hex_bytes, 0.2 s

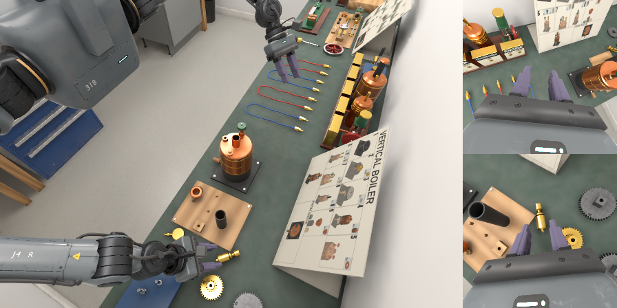R -68 716 145, 61 77 19, 30 0 -96, 39. L 188 522 672, 39 71 -59, -84 0 -55, 38. Base. Camera 779, -2 82 57, 100 2 0

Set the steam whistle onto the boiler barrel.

7E78038968128007EA95F80080080080080080099A800800800
